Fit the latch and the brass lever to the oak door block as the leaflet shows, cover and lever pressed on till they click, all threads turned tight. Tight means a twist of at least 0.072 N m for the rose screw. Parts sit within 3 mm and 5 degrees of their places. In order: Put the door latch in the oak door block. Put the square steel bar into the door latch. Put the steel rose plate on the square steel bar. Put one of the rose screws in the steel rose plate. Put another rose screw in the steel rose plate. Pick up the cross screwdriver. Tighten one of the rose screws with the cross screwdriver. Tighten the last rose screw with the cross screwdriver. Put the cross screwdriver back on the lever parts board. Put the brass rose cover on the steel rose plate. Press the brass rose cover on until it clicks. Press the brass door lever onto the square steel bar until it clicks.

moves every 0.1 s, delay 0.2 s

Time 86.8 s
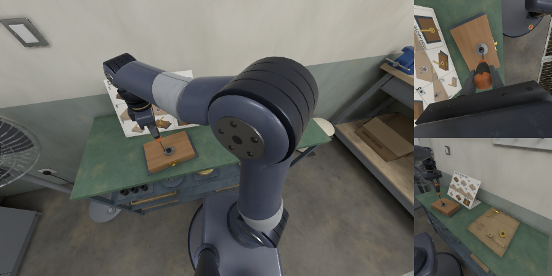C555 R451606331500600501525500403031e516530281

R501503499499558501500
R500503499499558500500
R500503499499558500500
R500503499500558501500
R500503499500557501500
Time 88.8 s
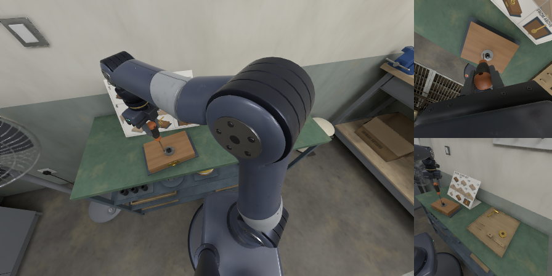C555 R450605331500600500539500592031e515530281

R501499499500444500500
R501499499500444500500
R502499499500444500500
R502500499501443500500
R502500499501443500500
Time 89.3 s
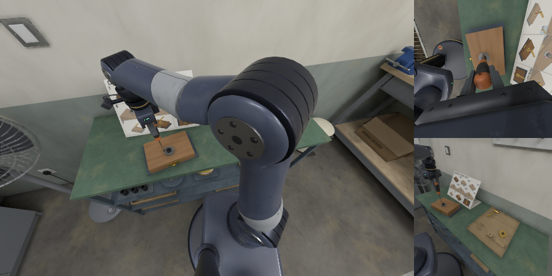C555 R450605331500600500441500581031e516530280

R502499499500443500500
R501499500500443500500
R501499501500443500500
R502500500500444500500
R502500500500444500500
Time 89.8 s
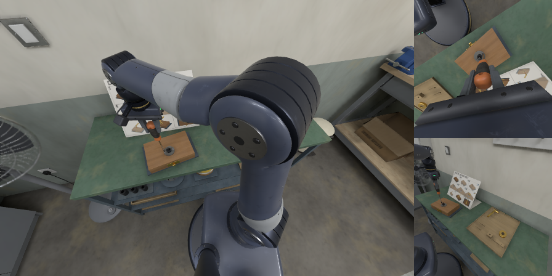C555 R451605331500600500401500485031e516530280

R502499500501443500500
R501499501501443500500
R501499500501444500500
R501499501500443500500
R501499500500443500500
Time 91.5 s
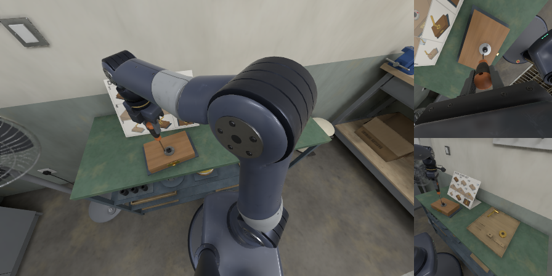C555 R451605332500600500591500458031e516530281

R501504500500524500500
R501503499500545500500
R501503499500555500500
R501503499500557500500
R502503499500558501500
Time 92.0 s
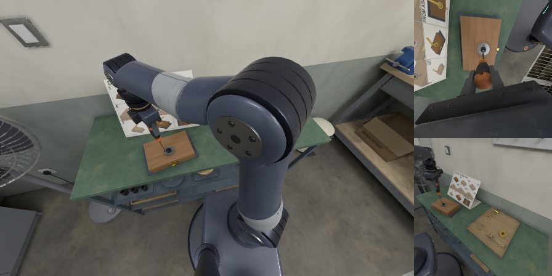C555 R451606332500600500563500423031e515530281

R502503499500558501500
R501503499499558500500
R500503499499557500500
R501503499499558500500
R501503499499558501500
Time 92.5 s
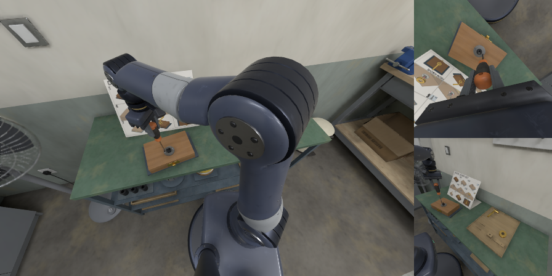C555 R451606331500600500461501408031e516530281

R501503499500557501500
R500503499500558500500
R500503499499558500500
R500503499499557501500
R500503499500557501500
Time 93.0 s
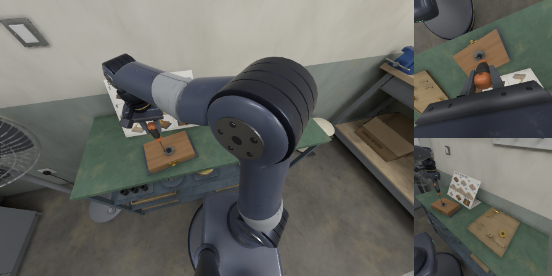C555 R451606331501600500400501492031e516530281

R500503499499558501500
R500503500499557501500
R499503500499558501500
R499503500500558501500
R500503500500557501500
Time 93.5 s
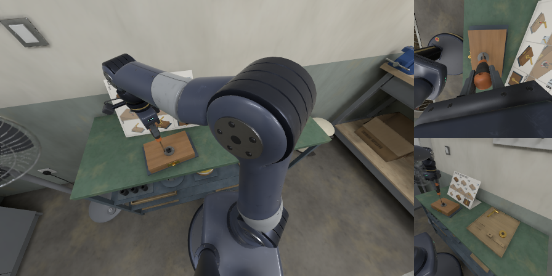C555 R450606331501600500446500584031e515530281

R500503500500557501500
R500503500500553501500
R500499500500534501500
R500495500500508501500
R500494500500478501500
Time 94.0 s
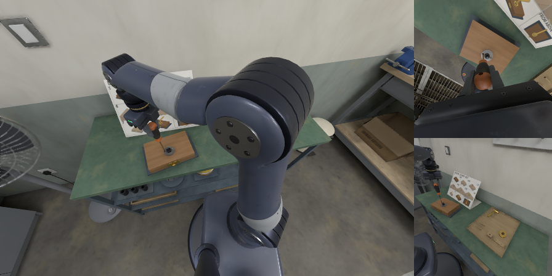C555 R450606331501600500543500590031e515530281

R501496499500455501500
R502498499500445500500
R502499499500443500500
R501500499500444500500
R502500499500444500500
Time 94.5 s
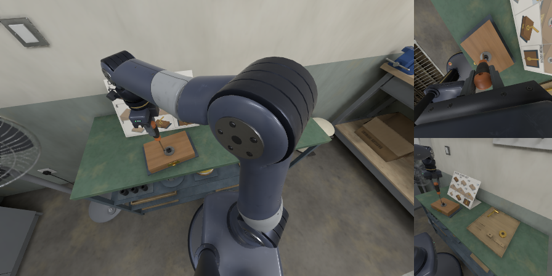C555 R450605331500600500481500598031e516530280

R502499499500444500500
R502499499500443500500
R502499500501443500500
R502500500501443500500
R501499500500444500500
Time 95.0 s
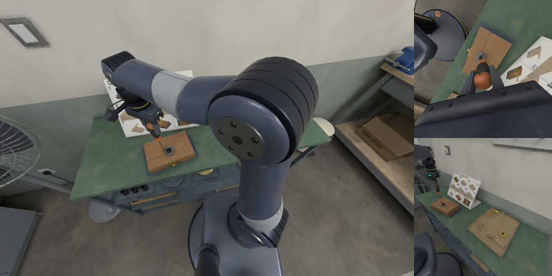C555 R451605331500600500404500529031e516530280

R501499500500443500500
R501500500500444500500
R502500500500443500500
R501499501500443500500
R501499501501443500500
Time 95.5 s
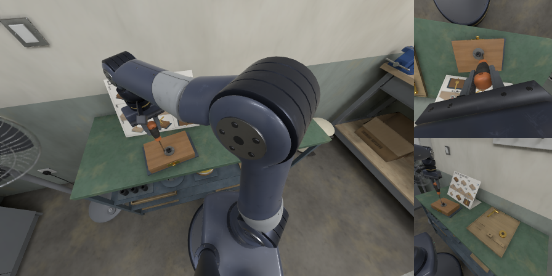C555 R451605331500600500429500430031e516530280

R501499500501443500500
R501499500500443500500
R501499500500443500500
R501500500501443500500
R500499500501444500500
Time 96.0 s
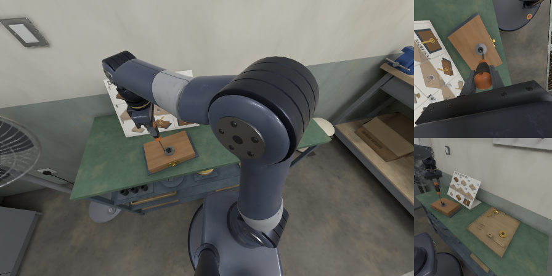C555 R451605332500600500529500404031e516530280

R500499500500448500500
R500500500500468500500
R501499500500488500500
hold
hold
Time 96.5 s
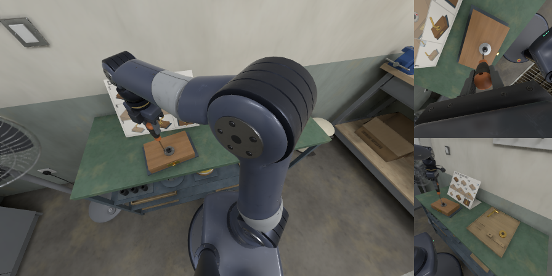C555 R450605332500600500590500456031e516530281

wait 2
R501504499
R501507499500504500500
R501505500500524500500
R502503500500545500500
R502503500500555500500
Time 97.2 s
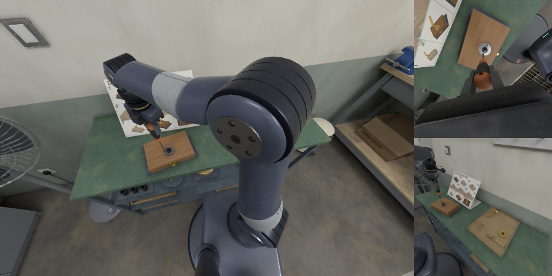C555 R451606332500600500589500455031e515530281

R502503499500558500500
R502503499500557500500
R502503499500558500500
R501503499499557500500
R501504499499558500500
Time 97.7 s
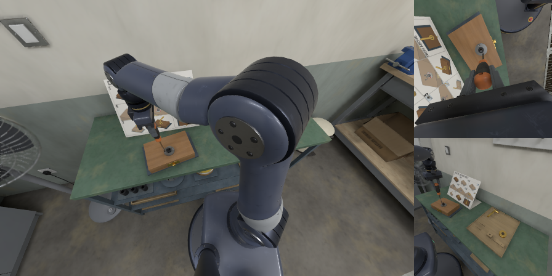C555 R451606331500600501513501401031e516530281

R501504499499558500500
R501504498499558500500
R501504498499557500500
R500504499499557500500
R500504499499558501500
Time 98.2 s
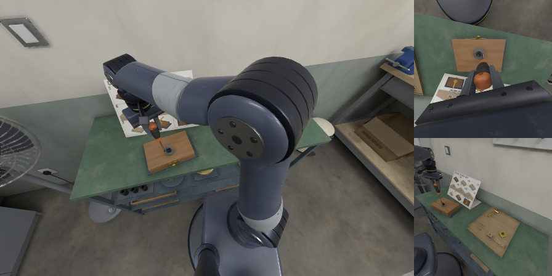C555 R451606331500600501418501442031e516530281

R500504499499558501500
R500504499499558501500
R499504499499558501500
R499504499500557501500
R499504500500557501500
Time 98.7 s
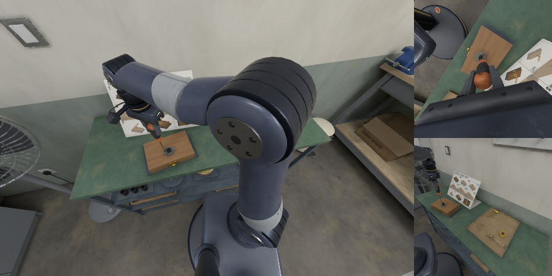C555 R450607331501600500411500545031e515530281

R500504500499558501500
R500504500499557501500
R500504500500558501500
R500503500500554501500
R500499500500534501500
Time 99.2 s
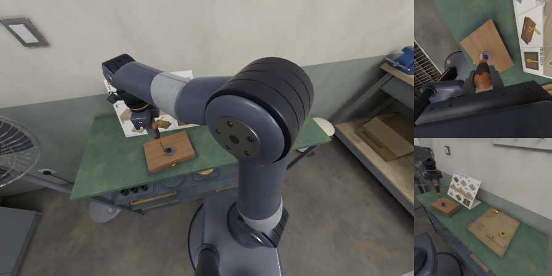C555 R450607331501600500497500600031e515530281

R500495500500509501500
R501494500500478501500
R501496499500455501500
R502499499500446500500
R501500499500444500500
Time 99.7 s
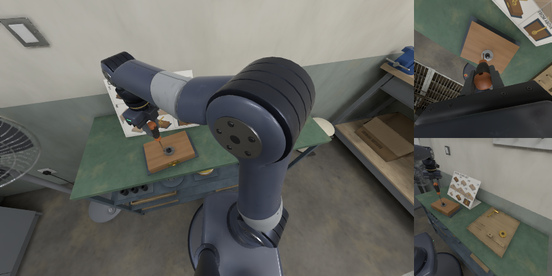C555 R450605331500600500533500594031e516530281

R501500499500443500500
R502499499500443500500
R502499499500443500500
R502499499500443500500
R502499500500444500500
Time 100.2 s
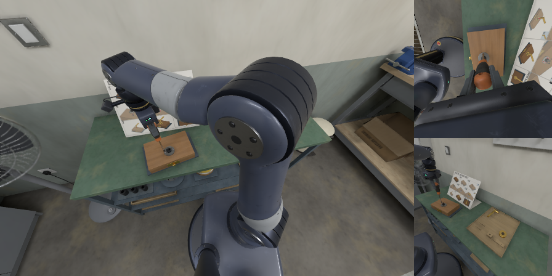C555 R450605331500600500434500575031e516530280

R502499500500443500500
R501500500500442500500
R501500500500444500500
R502499500500444500500
R502499500500443500500
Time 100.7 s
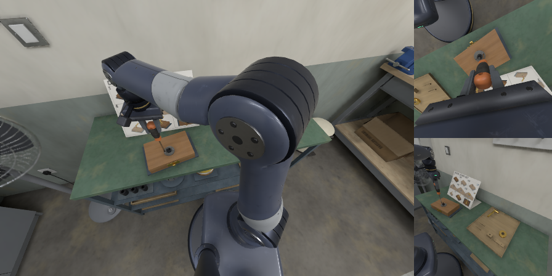C555 R451605331500600500403500476031e516530280

R501499501501444500500
R501500501501443500500
R501499500500442500500
R501499500500442500500
R500500501500444500500
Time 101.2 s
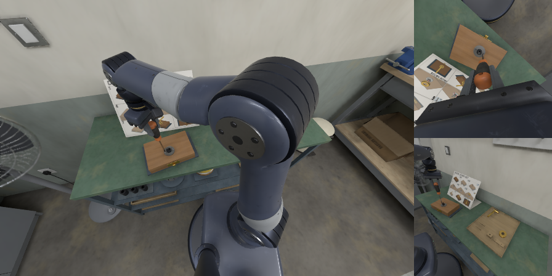C555 R451605331501600500474501404031e516530280

R500500500500444500500
R500499500500444500500
R501499500500448500500
R501499500500467500500
hold
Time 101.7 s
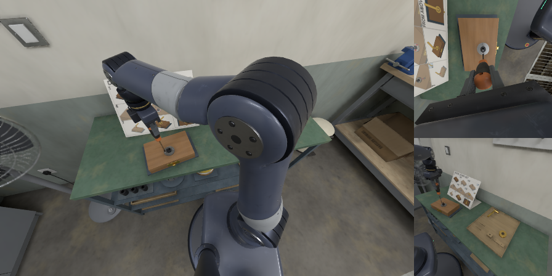C555 R451606332500600500573500432031e516530281

hold
hold
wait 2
R502499499
hold
R501499500500499501500
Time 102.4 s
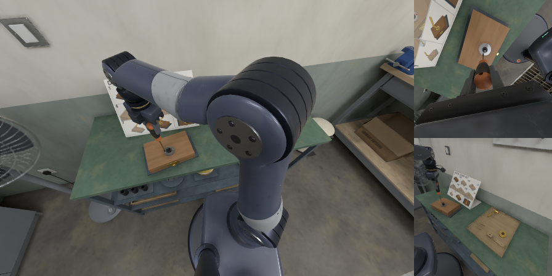C555 R451605332500600500590500456031e516530281

hold
R501499500500500500500
R501500500
R501504500
R501506500500504500500
R502504499500524500500
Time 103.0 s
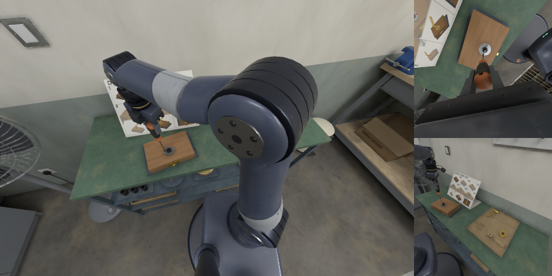C555 R451606332500600500590500456031e516530281

R502503499500546500500
R502504499500555500500
R502504499499557500500
R502504499499558500500
R502504499499558500500
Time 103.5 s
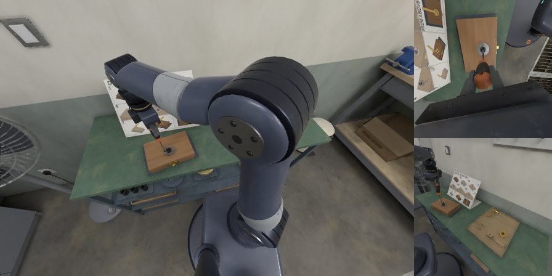C555 R451607332500600500553500415031e516530281

R501504499499558500500
R501504499499557500500
R501504498499557500500
R501504498499558500500
R500504498499558500500
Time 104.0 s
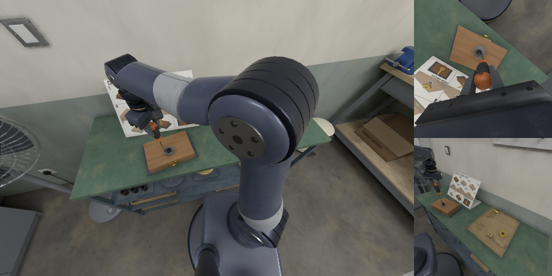C555 R451607332500600500449500414031e516530281

R500504499499557500500
R500504499499557501500
R501504499499558501500
R500504499499557501500
R500504499499557501500
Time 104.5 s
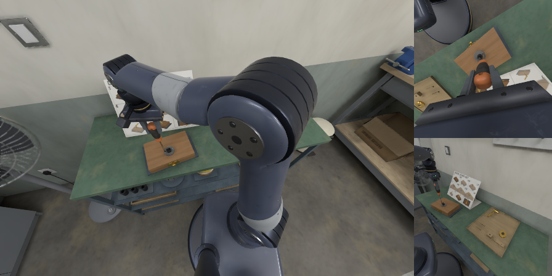C555 R451607331500600500400500505031e516530281

R500504499499557501500
R500504500499558501500
R500504500499558500500
R500504500500557500500
R500504500500557500500
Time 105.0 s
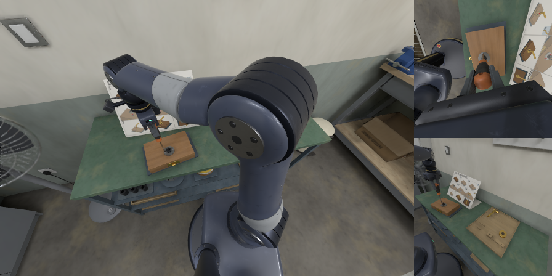C555 R451607331500600500457500590031e515530281

R500503500500553501500
R501499500500534501500
R501495500500508501500
R501494500500478500500
R501497499500455500500
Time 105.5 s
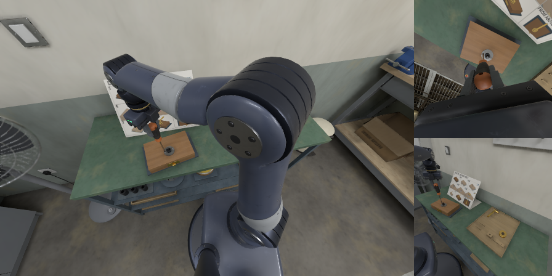C555 R450607331500600500547500588031e515530281

R501499499500445500500
R501499499500443500500
R502499499500444501500
R502500499500444501500
R502499499501444500500
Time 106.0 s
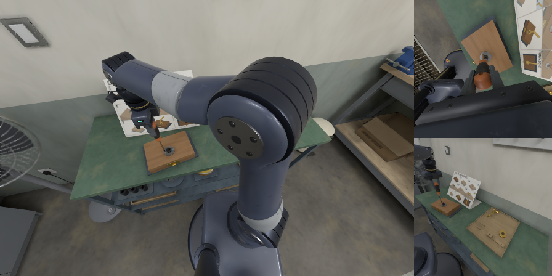C555 R450605331500600500472500596031e516530281

R501499499501443500500
R501499500500443500500
R502500500500443500500
R502500500500443500500
R502499500500443500500
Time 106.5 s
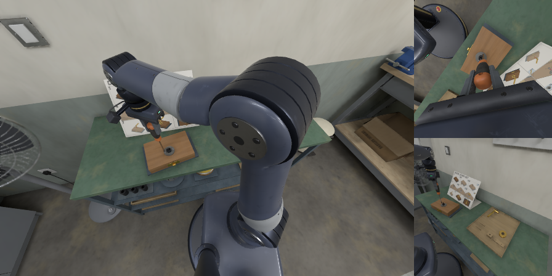C555 R451605331500600500402500521031e516530280

R502499500501443500500
R501500500501443500500
R501499500500443500500
R501499501500444500500
R501499501501443500500
